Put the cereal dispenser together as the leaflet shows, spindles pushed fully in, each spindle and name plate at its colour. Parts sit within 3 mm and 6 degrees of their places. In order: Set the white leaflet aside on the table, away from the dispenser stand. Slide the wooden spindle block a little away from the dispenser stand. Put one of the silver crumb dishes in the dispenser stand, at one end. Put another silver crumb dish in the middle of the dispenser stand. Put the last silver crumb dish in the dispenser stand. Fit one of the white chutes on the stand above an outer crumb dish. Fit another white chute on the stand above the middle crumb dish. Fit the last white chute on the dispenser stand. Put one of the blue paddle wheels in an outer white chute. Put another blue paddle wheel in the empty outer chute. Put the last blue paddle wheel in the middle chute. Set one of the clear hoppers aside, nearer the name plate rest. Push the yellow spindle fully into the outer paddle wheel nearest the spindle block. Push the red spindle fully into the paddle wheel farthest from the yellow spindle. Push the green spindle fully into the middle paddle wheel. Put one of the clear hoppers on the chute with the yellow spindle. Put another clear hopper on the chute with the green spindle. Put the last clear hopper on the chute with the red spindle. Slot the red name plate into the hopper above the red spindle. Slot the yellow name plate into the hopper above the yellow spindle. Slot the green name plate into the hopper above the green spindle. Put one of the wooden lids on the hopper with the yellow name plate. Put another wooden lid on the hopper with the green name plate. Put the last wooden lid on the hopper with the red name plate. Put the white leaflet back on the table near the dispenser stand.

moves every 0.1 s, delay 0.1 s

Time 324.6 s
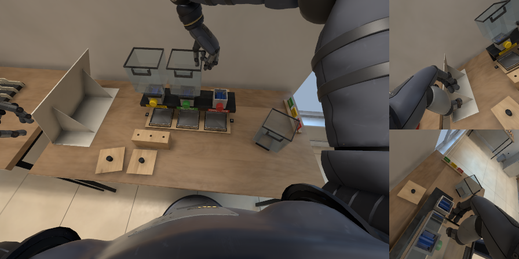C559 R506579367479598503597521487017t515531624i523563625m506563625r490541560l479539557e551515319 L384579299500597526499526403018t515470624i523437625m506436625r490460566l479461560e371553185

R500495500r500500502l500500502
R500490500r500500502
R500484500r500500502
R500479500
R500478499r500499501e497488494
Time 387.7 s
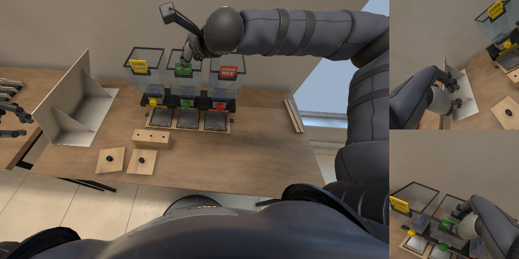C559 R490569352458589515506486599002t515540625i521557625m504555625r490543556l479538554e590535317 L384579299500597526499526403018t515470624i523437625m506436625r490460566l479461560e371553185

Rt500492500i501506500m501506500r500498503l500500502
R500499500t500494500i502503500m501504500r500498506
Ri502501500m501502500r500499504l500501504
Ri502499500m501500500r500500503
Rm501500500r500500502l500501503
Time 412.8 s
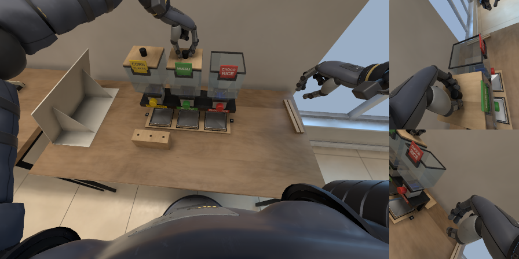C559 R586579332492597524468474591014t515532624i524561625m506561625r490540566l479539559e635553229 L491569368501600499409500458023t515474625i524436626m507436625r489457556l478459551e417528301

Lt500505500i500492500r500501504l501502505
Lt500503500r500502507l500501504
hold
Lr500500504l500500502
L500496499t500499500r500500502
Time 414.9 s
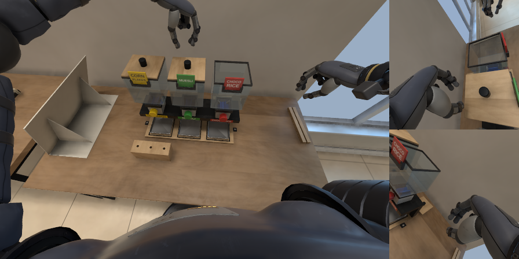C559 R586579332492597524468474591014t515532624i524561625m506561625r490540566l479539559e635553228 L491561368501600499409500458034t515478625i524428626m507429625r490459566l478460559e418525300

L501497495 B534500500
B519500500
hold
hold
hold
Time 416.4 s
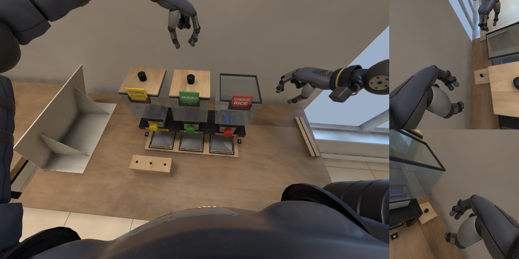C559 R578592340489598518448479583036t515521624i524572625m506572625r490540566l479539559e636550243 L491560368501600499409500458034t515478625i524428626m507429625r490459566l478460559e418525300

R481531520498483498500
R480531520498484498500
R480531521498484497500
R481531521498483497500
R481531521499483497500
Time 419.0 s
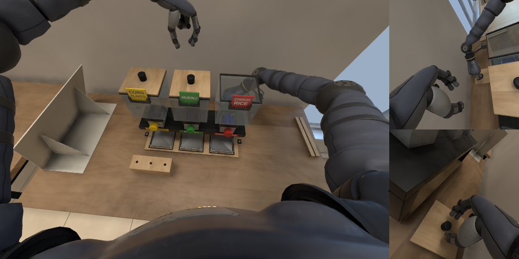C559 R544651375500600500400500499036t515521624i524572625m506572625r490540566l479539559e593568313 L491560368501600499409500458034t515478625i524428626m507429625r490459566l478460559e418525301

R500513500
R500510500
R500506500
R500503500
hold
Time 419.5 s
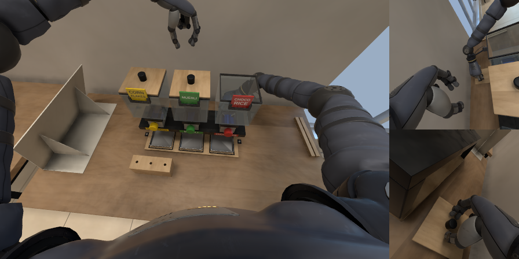C559 R545657375500600500400500499036t515521624i524572625m506572625r490540566l479539559e591572313 L491560368501600499409500458034t515478625i524428626m507429625r490459566l478460559e418525300

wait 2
Rt500506500i500495500m500495500
hold
Ri500495500m500495500
Rt500505500i500495500m500495500
Rt500504500i500495500m500495500
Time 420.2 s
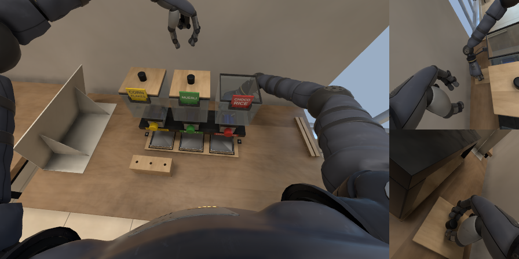C559 R544657375500600500400500499026t515527624i524568625m506568625r490540566l479539559e590572313 L491560368501600499409500458034t515478625i524428626m507429625r490459566l478460559e418525301

Rt500504500i500495500m500495500
Rt500499500i500495500m500495500
Ri500495500m500497500
Rt501505499i500498499m500498499
Rt501513497i499498499m500498498r500500497l500500498
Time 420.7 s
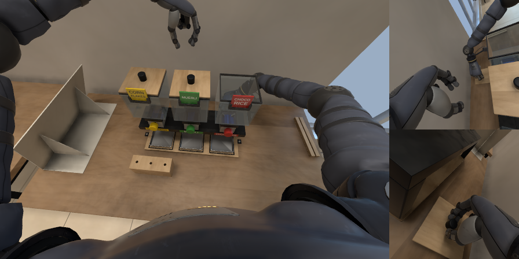C559 R544657375500600500400500499019t515528625i524561626m506562626r490540566l479539559e590572313 L491560368501600499409500458034t515478625i524428626m507429625r490459566l478460559e418525301

Rt502517495i499497498m500496497l501500497
Rt501514496i499495498r500500497
R500497500i499493498m500494498r500500497l501501497
R500493500r500500497
R500485499m499493498l500500498
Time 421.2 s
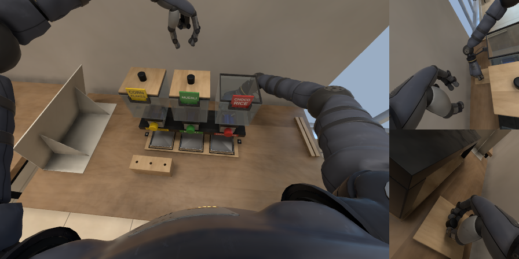C559 R545656375500600500400500499016t515532624i524562625m507562625r490540562l479540556e591572312 L491560368501600499409500458034t515478625i524428626m507429625r490459566l478460559e418525300

R500476499r500500497l500500498e511483500
R499467498e513477500
R499458497e517474496 L500499499
R499452496r500501498l500501498e518473494
R499449496e516474494
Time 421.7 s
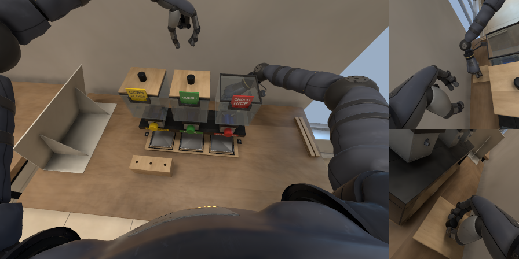C559 R544642374500600500400500499016t515531624i524562625m506562625r490540559l479540553e597562312 L491560368501600499409500458034t515478625i524428626m507429625r490459566l478460559e418525300

R499448496e514473493
R499447495r500501499l500501499e512475494
R498447495499501500500e510475494
R498448495e508478494
R498448495r499501499e507478493
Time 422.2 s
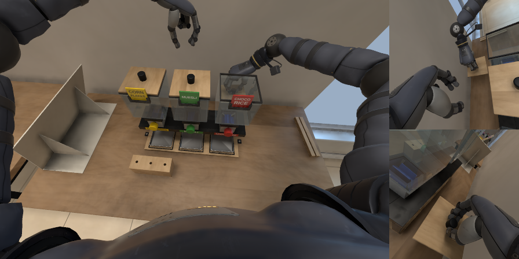C559 R544613372500600500400500500016t515531624i524562625m506562625r490541557l478542551e605548308 L491560368501600499409500458034t515478625i524428626m507429625r490459566l478460559e418525300

R499448495e505478494
R498447495e503479495
R498447495e502481495
R499448495e501481495
R499448495500501500500e499480497
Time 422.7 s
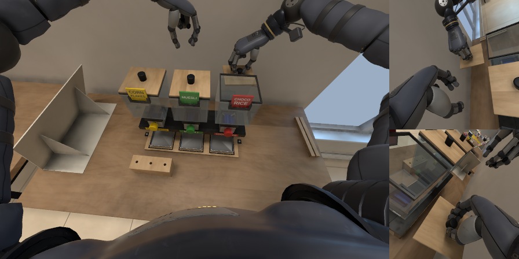C559 R543581369500600500400500500016t515531624i524562625m506562625r490542556l478542551e608534304 L491560368501600499409500458034t515478625i524428626m507429625r490459566l478460559e418525300

R496452489e502482493
R493460477500501500500e507485489
R490472465500502500500e514489483
R488485455499503500500
R488493452499504500500
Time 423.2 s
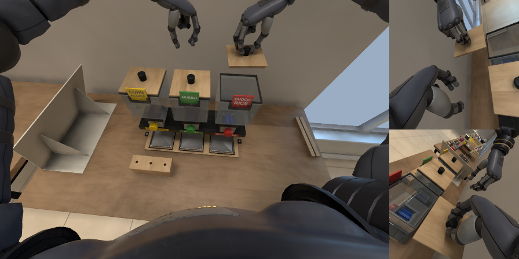C559 R540561359500600500400500502016t515531624i524562625m506562625r490542556l478542551e611528299 L491560368501600499409500458034t515478625i524428626m507429625r490459566l478460559e418525300

R488496453500504500500
R488501459500503500500
R491508468
R494513480499501501500
R497513490e504502495
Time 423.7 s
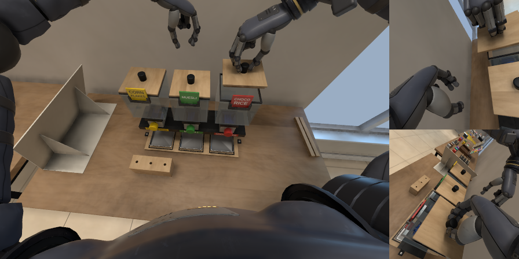C559 R534562335500600500400500508016t515531624i524562625m506562625r490542556l478542551e620530289 L491560368501600499409500458034t515478625i524428626m507429625r490459566l478460559e418525301

R500510497
R500504499
hold
Rt500512497r500501500
hold
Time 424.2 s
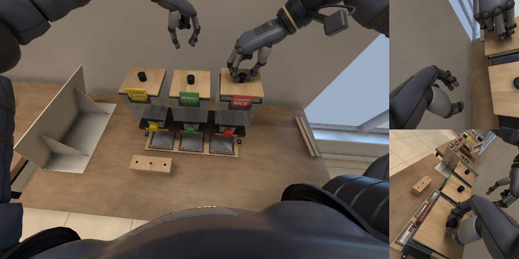C559 R533566333499600500400499509016t515531624i524562625m506562625r490542556l478542551e621530288 L491561368501600499409500458034t515478625i524428626m507429625r490459566l478460559e418525300

R500500499
R500502498501499499500
R499503497
R499503497
R500503499
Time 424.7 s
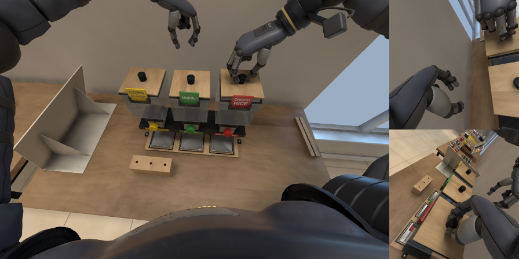C559 R533567332500600501400500508016t514531624i524562625m506562625r490543556l478542551e621531288 L491561368501600499409500458034t515478625i524428626m507429625r490459566l478460559e418525300

R500504499
R500505499
R500505500
R500503500
hold
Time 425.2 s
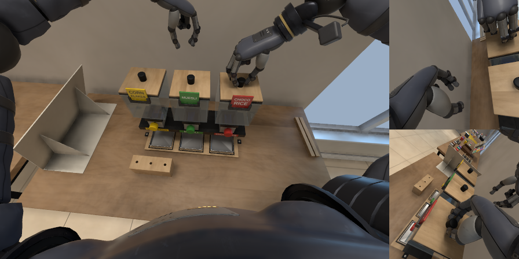C559 R533569332500600501400500508016t514531624i524562625m506562625r490543556l478542551e621532288 L491561368501600499409500458034t515478625i524428626m507429625r490459566l478460559e418525300

hold
R500501500t500507498i499496499m500497499
Rt500501500i500499500m500499500
Rt500499500i500501500m500501500
Rt500498500i500503500m500503500
Rt500497500i500504500m500504500
Rt500493500i500508500m500508500r500499502l500499501
Ri500507500m500507500l501498503
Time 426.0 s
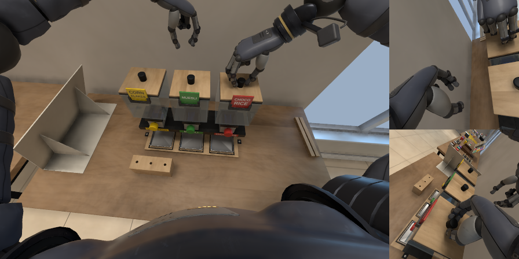C559 R533570332500600501400500508021t514528625i524564625m506564625r490543556l478542551e622532288 L491561368501600499409500458034t515478625i524428626m507429625r490459566l478460559e418525300

Rt501495500r500498506l501498506
Rt501498500r500499504l500500504
Rl500499503
R500498500r500500502l500500502
R500495500r500500502
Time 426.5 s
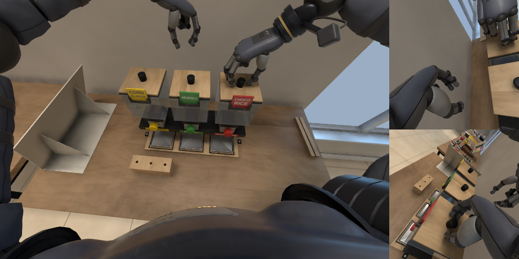C559 R533570332500600501400500508034t515522625i524571625m506571625r490541562l478540557e622532288 L491561368501600499409500458034t515478625i524428626m507429625r490459566l478460559e418525300

R500490500r500500502l501500502
R500486500r500500502
R500484500r500500502
R500484500l500500501
R500487499
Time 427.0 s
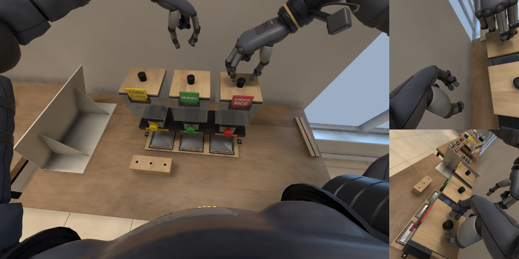C559 R533563332500600501400500508035t515522625i524571625m506571625r490541565l479539559e621530288 L491561368501600499409500458034t515478625i524428626m507429625r490459566l478460559e418525301

Rr500499501
hold
R500500500
hold
R499499500 L500499500
R499495500e499492499 L500495500e500496500
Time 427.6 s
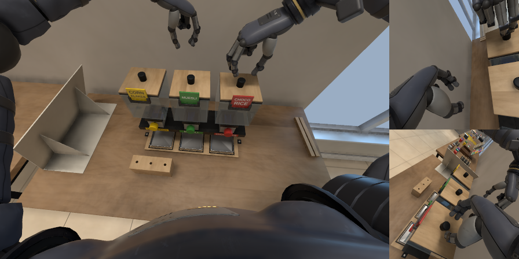C559 R533560332500600501400500508035t515522625i524571625m506571625r490540566l478539560e621529288 L491561368501600499409500458034t515478625i524428626m507429625r490459566l478460559e418525300

R500489500e500486499 L500489500e500490500
R500484500e500483500 L500484499e500484500
R500480499e500481500 L500480499e500480500
R500475499e500478500 L500475500e501477500
R500473500e499476500 L500472500e501476500
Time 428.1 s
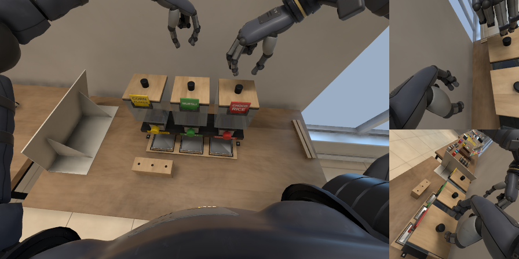C559 R533560332500600501400500508035t515522625i524571625m506571625r490540566l478539560e620530288 L491560368501600499409500458034t515478625i524428626m507429625r490459566l478460559e418526301

R500476500e499478500 L500476499e500478500
R500480499e500480500 L500480500e500480500
R500480500e500480500 L499480500e500479500
R500481500e500480500 L500481500e500480500
R500481500e500480500 L500480500e500480500
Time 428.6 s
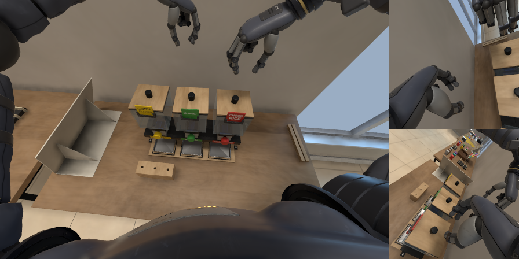C559 R533558332500600501400500508035t515522625i524571625m506571625r490540566l478539560e620529288 L491558368501600499409500458034t515478625i524428626m507429625r490459566l478460559e419525300

R500480500e500480500 L500480499e500480500
R500480500e500481500 L500480499e500481500
R500482499e500482500 L500482500e500482500
R500482499e500481500 L500482500e500481500
R500481500e500480500 L500482500e500481500
